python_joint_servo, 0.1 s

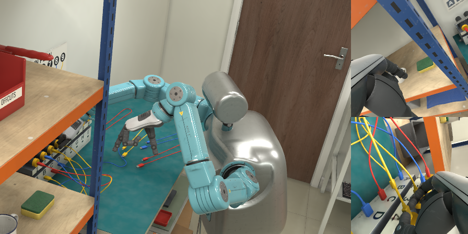R joints 115 32 -103 69 103 -41 -48, 736 -170 911, 47 -18 -87, 32 95 -2, 3, tips 20 33 106, 19 57 108, 7 45 62. L joints 139 52 -62 95 90 -115 43, 475 300 1210, 0 0 -100, -100 0 0, 72, tips 15 12 123, 16 -105 124, 6 -44 74. Torso joints 168. Base. Camera 565 1471 1938, -14 -88 -46, -99 9 14
right.servo_j([2.012, 0.557, -1.803, 1.198, 1.797, -0.713, -0.831])
right.gripper.move(0.003)
right.move_thumb(0.020, 0.033, 0.106)
right.move_index(0.019, 0.057, 0.108)
right.move_middle(0.007, 0.045, 0.062)
left.servo_j([2.421, 0.915, -1.090, 1.666, 1.573, -2.003, 0.742])
left.gripper.move(0.072)
left.move_thumb(0.015, 0.012, 0.123)
left.move_index(0.016, -0.105, 0.124)
left.move_middle(0.006, -0.044, 0.074)
torso.move(0.168)
base.move(0.000, 0.000, 0.000)

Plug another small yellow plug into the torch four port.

right.servo_j([2.010, 0.559, -1.802, 1.195, 1.798, -0.714, -0.835])
right.gripper.move(0.007)
right.move_thumb(0.020, 0.030, 0.106)
right.move_index(0.018, 0.060, 0.108)
right.move_middle(0.007, 0.045, 0.063)
left.move_index(0.016, -0.106, 0.124)
